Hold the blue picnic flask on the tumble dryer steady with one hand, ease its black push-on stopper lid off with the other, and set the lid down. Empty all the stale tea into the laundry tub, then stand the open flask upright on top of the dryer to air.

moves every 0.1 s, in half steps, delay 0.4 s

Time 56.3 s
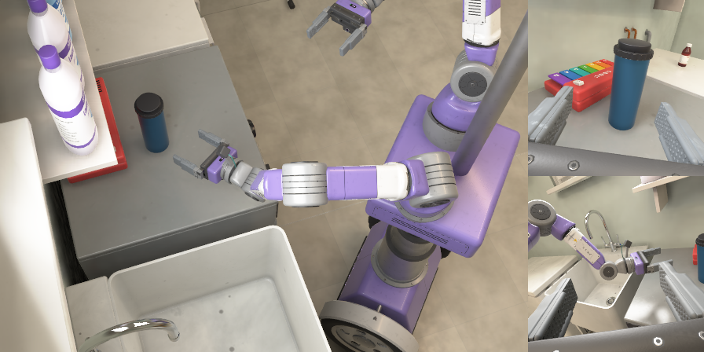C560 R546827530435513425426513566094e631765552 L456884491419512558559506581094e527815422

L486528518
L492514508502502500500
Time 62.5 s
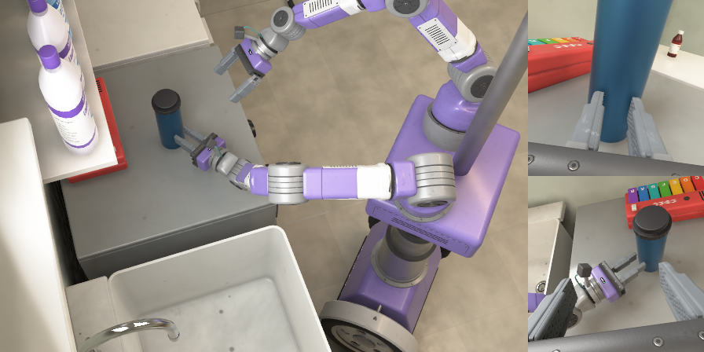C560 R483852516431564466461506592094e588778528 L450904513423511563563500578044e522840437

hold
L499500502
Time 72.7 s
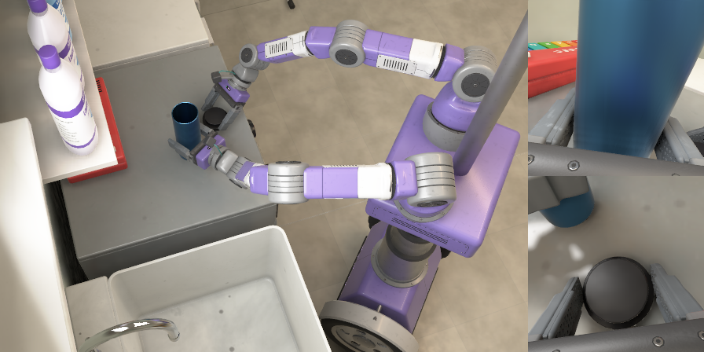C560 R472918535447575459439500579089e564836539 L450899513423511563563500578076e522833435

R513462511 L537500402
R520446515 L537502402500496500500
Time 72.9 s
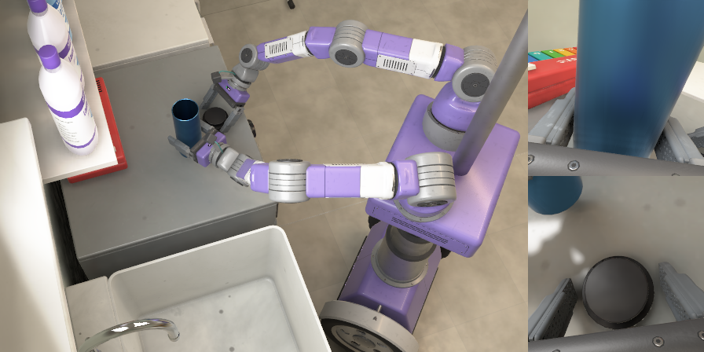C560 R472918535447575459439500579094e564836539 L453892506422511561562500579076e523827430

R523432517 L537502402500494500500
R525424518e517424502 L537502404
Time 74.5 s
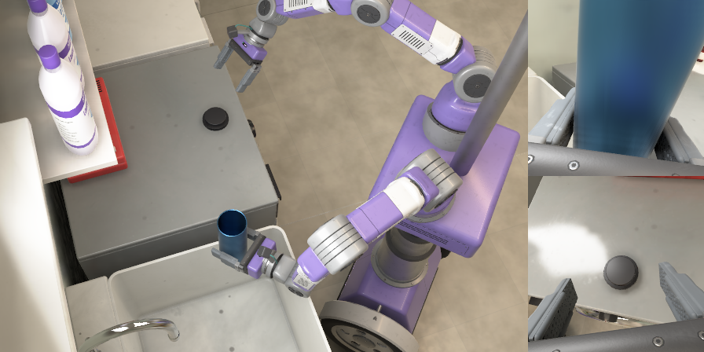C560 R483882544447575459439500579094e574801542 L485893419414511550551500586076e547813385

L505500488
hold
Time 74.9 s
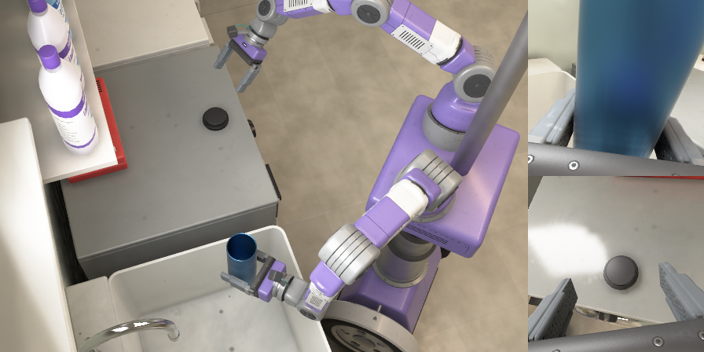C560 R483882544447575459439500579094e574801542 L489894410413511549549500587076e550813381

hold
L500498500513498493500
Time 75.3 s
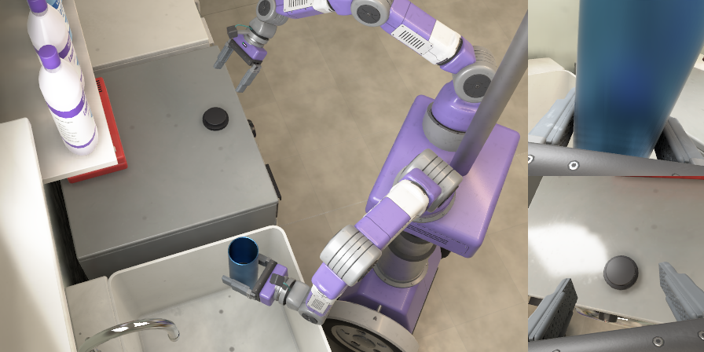C560 R483882544447575459439500579094e574801542 L489894409413511549549500587076e551813381

L500498500547494475500
L500500500556494469500
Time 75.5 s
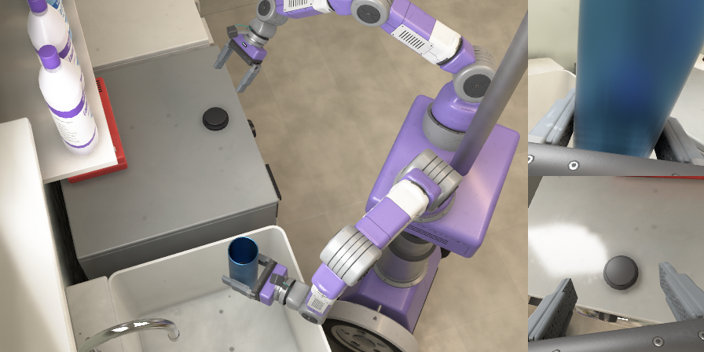C560 R483882544447575459439500579094e574801542 L489894409413511549548495587076e551813381

L500500500559494466500
L500498500561492466500
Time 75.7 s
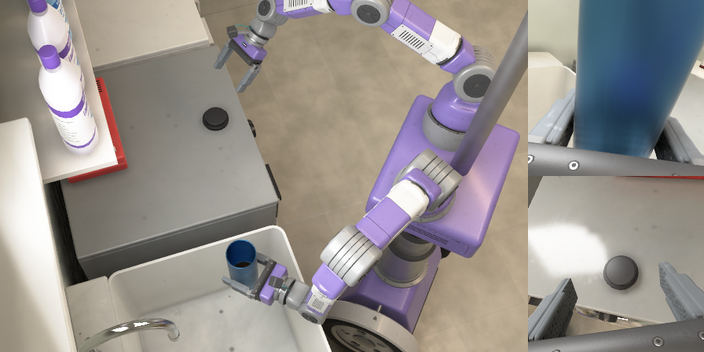C560 R483882544447575459439500579094e574801542 L489894409413511548547485587076e551813381

L500498500559492466500
L500500500554492470500
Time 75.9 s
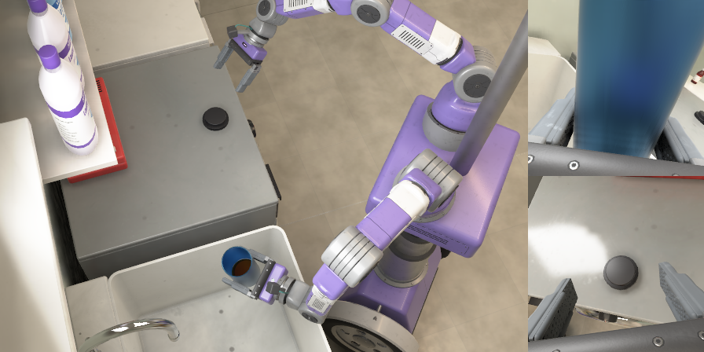C560 R483882544447575459439500579094e574801542 L489893409413510549542463583076e552813380

L502500500549494473500
L502498500542496477500
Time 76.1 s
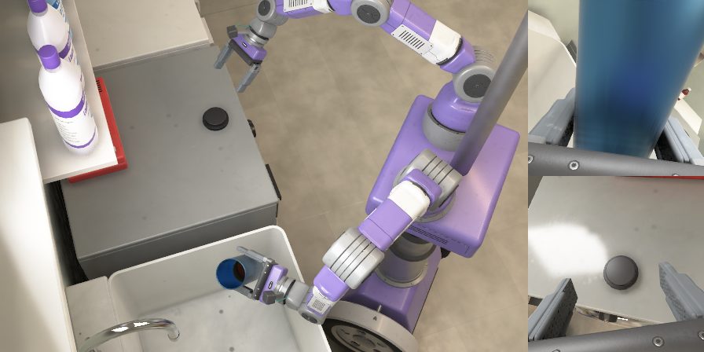C560 R483882544447575459439500579094e574801542 L489894409413510549533439572076e552814379

L500498500532496481500
L500498500527496485500
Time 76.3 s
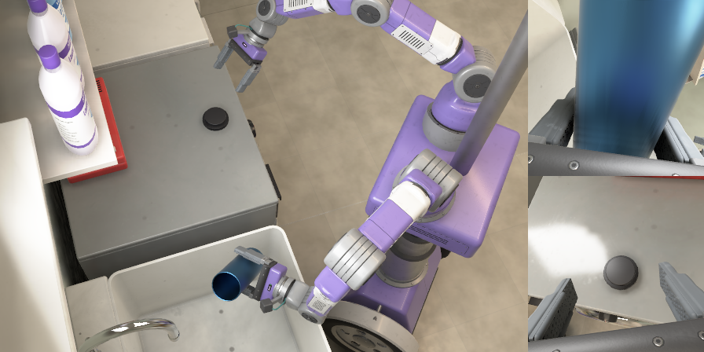C560 R483882544447575459439500579094e574801542 L489894409413511548520418553076e553814379

L500498500526498487500
L500500500524498488500
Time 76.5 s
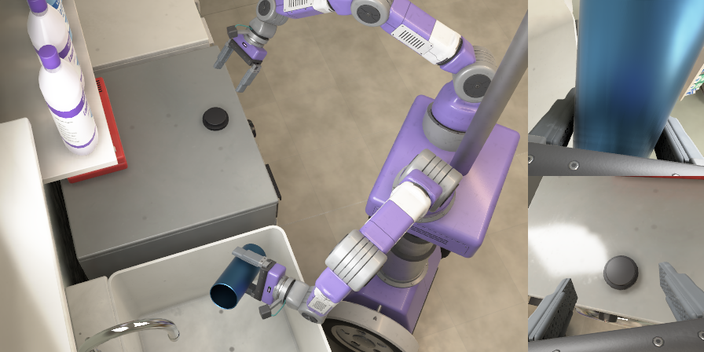C560 R483882544447575459439500579094e574801542 L489894409413511548513410542076e554814378

L500500500521496486500
L500498500523496486500
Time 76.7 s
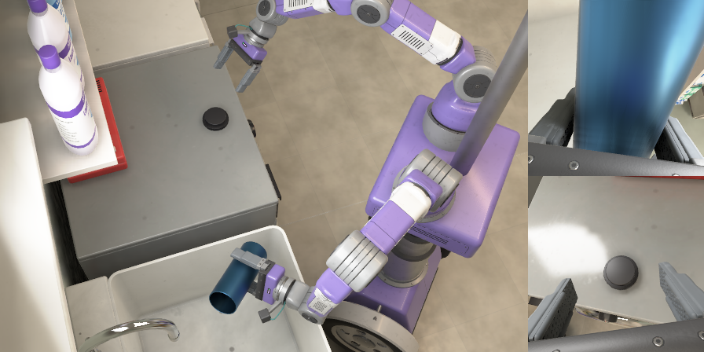C560 R483882544447575459439500579094e574801542 L489894409413511548506405531076e554814378

L500498500524498488500
L500500500522498488500
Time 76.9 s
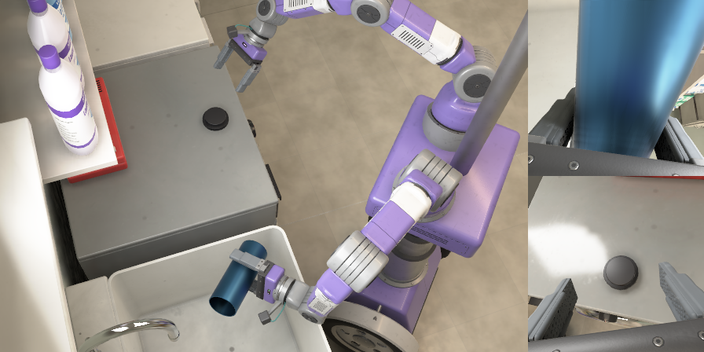C560 R483882544447575459439500579094e574801542 L489894409413510549500402520076e554814378

L500500500524498488500
L502498500527496485500
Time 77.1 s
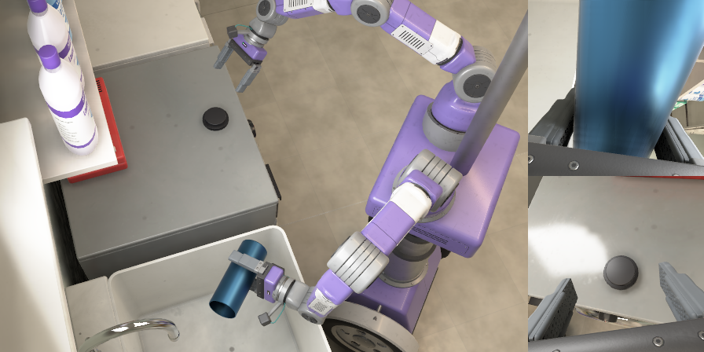C560 R483882544447575459439500579094e574801542 L489894409413511548495401513076e554814378

L502498500528496482500
L500498500532496481500
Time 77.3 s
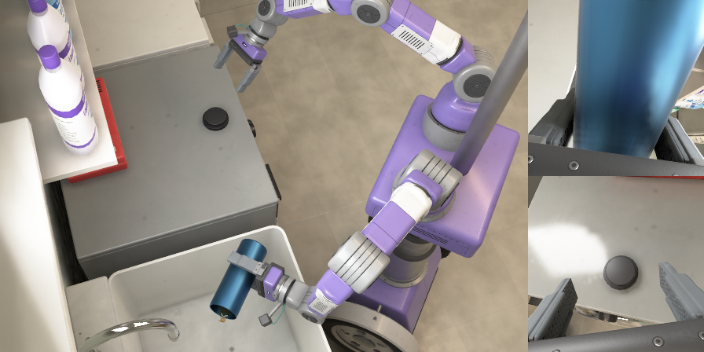C560 R483882544447575459439500579094e574801542 L489894409413510549490401504076e555814377

L500498500536496480500
L500500500536496480500
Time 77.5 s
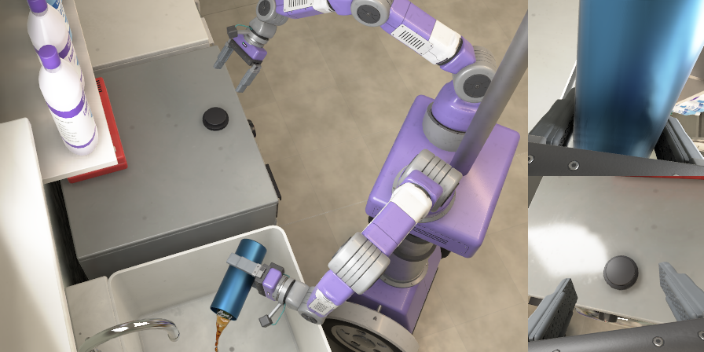C560 R483882544447575459439500579094e574801542 L489894409413510549483402491076e555814377

L500500500534496481500
L500500500527496485500
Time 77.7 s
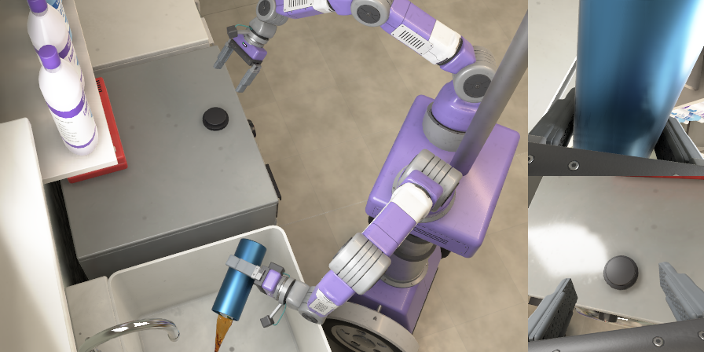C560 R483882544447575459439500579094e574801542 L489893409413511549476405478076e555814377

L500500500520498489500
L500500500514498492500
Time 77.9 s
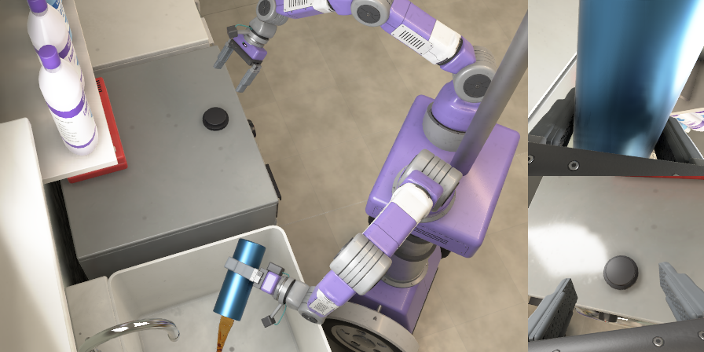C560 R483882544447575459439500579094e574801542 L489893409413510549471410468076e556814377

L500498500509498494500
hold
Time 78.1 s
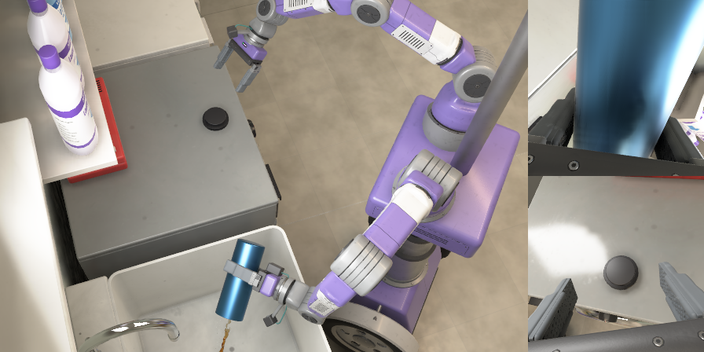C560 R483882544447575459439500579094e574801542 L489894409413510549466417456076e556814376

L500500500502500500500
L500500500
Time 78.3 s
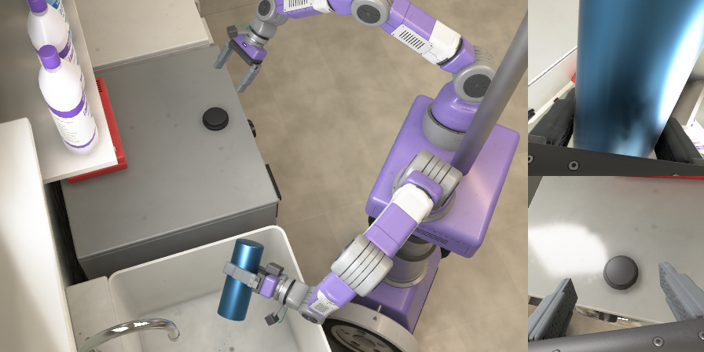C560 R483882544447575459439500579094e574801542 L489894409413510548463422449076e556815376

hold
hold
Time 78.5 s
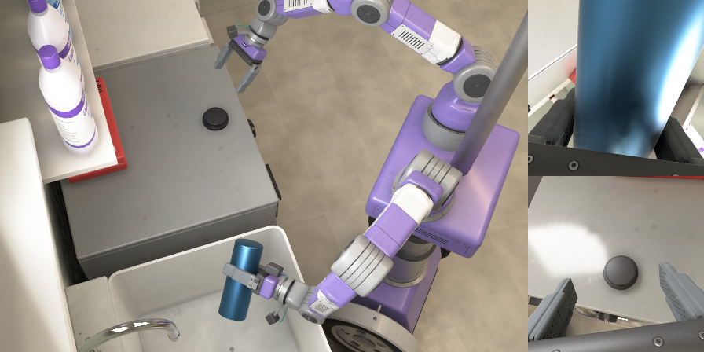C560 R483882544447575459439500579094e574801542 L489893409413511548462424448076e556814376

hold
hold
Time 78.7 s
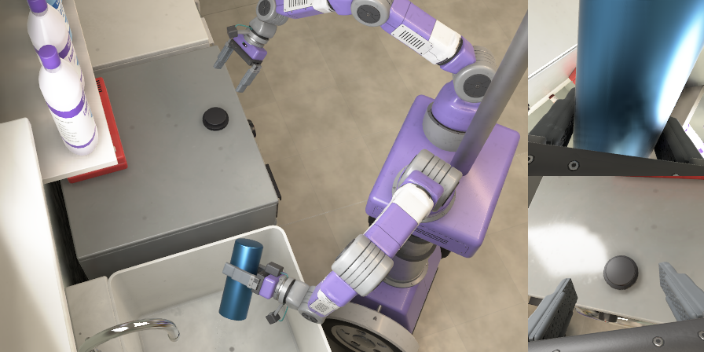C560 R483882544447575459439500579094e574801542 L489894409413510548462424447076e556814376

L502500500487502507500
L502500500473504515500
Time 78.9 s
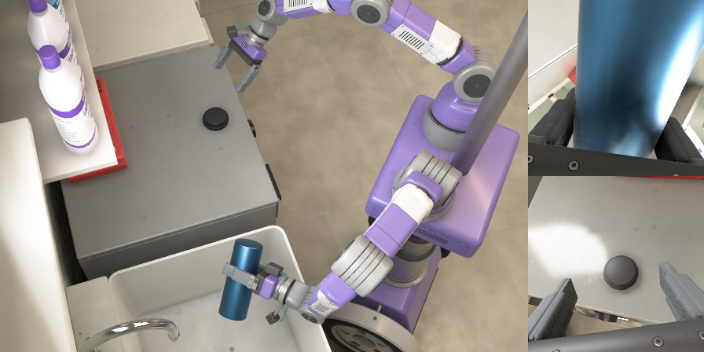C560 R483882544447575459439500579094e574801542 L489894409413510548462424447076e556814376

L500500500458504523500
L499498502446506530500
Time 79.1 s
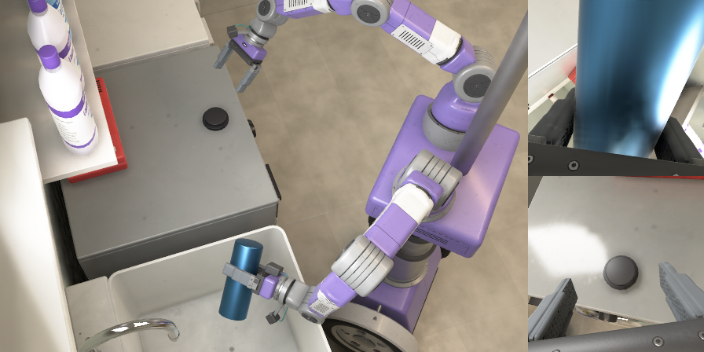C560 R483882544447575459439500579094e574801542 L489893409413510548462424447076e556814376

L500498502435508535500
L500498500426510540500
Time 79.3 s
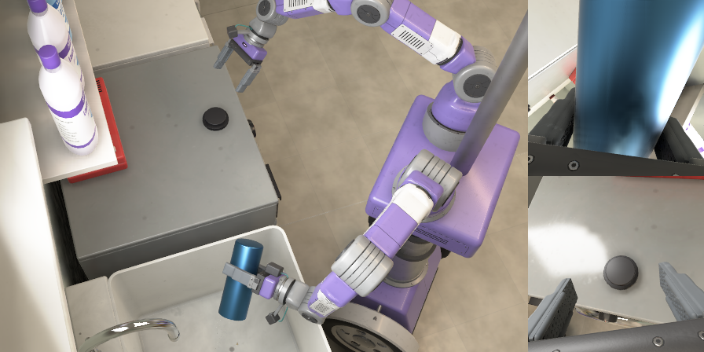C560 R483882544447575459439500579094e574801542 L489894409413510549464419453076e556814376

L500500498422510543500
L500500500423510545500
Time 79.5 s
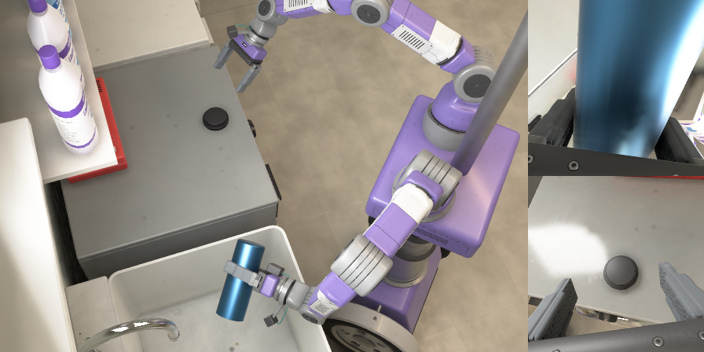C560 R483882544447575459439500579094e574801542 L489894409413510548472409469076e555814377

L500500500428508541500
L500498500437506535500
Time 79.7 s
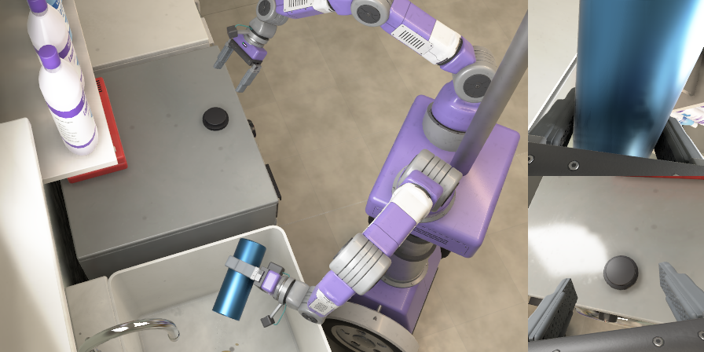C560 R483882544447575459439500579094e574801542 L489894409413511549489401503076e555814378

L500498502444506531500
L499500504451506527500
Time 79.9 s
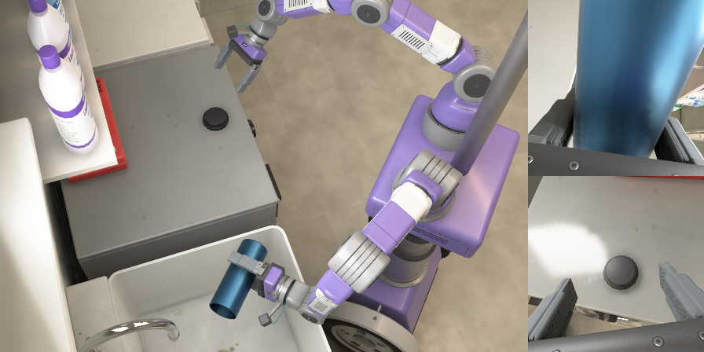C560 R483882544447575459439500579094e574801542 L489894409413511549507406533076e554814378

L488500524468506519500
L473498548480506511500
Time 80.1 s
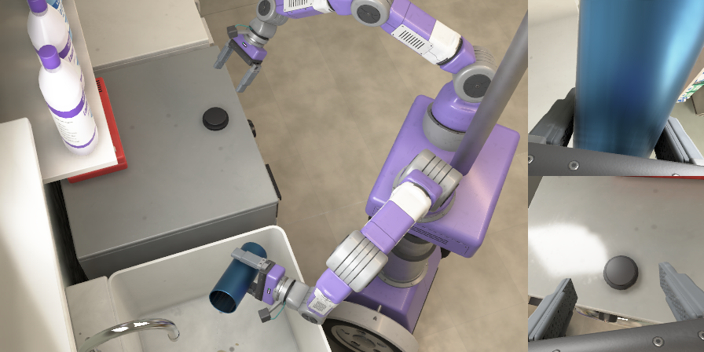C560 R483882544447575459439500579094e574801542 L489894409413511548517415550076e553813379

L461496572484506510500
L454496586483506513500
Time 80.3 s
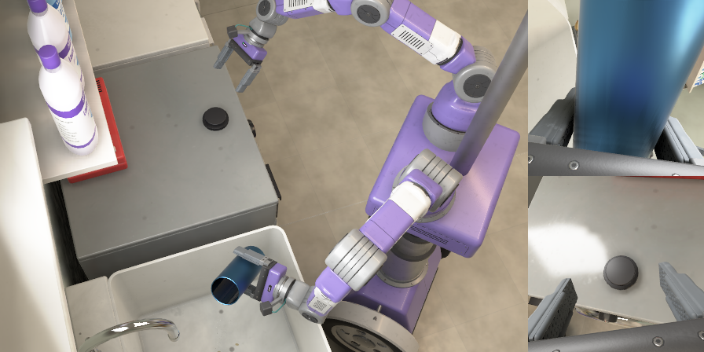C560 R483882544447575459439500579094e574801542 L489894410413511548530433568076e553813379

L451498591479508514500
L451498591479508514500
